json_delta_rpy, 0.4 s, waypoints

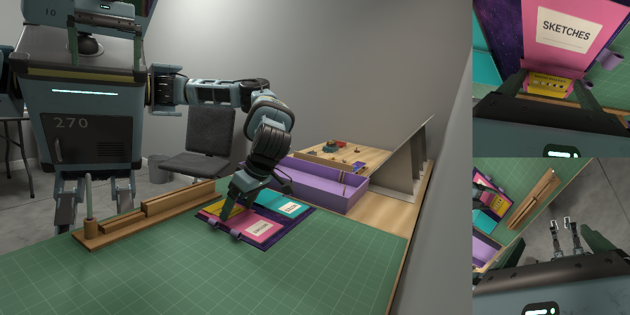R 427 65 358, 0 0 -100, 0 -100 0, 110. L 532 364 29, -29 -18 -94, 51 -86 1, 93. Base. Camera 1132 83 359, -88 39 -28, 38 92 10

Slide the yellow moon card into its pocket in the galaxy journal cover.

{"left": {"position": {"x": 1.9, "y": 0.4, "z": 9.7}, "rotation": {"roll": 0.9, "pitch": -1.2, "yaw": 0.0}, "grip": 0.48}, "base": {"forward": -0.2, "left": 0.1, "turn_left": 0.0}}
